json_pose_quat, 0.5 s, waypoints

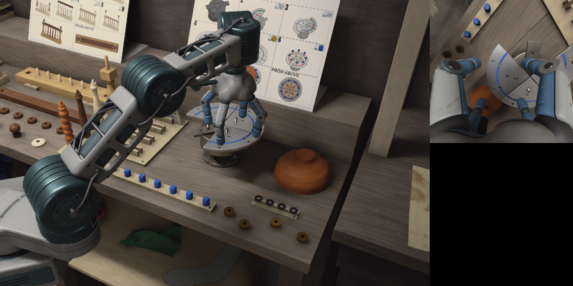R 606 124 159, 0 1 -100, 68 74 1, 113, tips 0 -66 157, 66 0 158, 0 66 157, -66 0 157. Base. Camera 306 -744 786, 22 77 -60, 96 -28 0
{"arm": {"position": [0.606, 0.124, 0.159], "rotation": [0.000, 0.363, 0.932, 0.003], "gripper": 0.113, "thumb": [0.000, -0.066, 0.157], "index": [0.066, 0.000, 0.158], "middle": [0.000, 0.066, 0.157], "ring": [-0.066, 0.000, 0.157]}, "base": [0.000, 0.000, 0.000]}

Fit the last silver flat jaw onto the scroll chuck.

{"arm": {"position": [0.599, 0.138, 0.169], "rotation": [0.019, 0.346, 0.938, 0.021], "gripper": 0.090, "thumb": [0.000, -0.054, 0.157], "index": [0.054, 0.000, 0.158], "middle": [0.000, 0.054, 0.157], "ring": [-0.054, 0.000, 0.157]}, "base": [0.000, 0.000, -0.001]}
